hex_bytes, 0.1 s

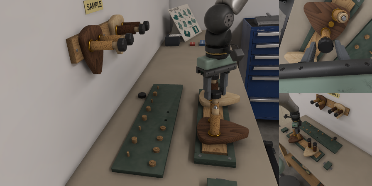R 207 329 661, 0 100 0, -92 0 -38, 47. Base. Camera 482, -4 42 91, 100 9 0

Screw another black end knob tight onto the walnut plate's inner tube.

7FE7FF8048007FF53093C800800800
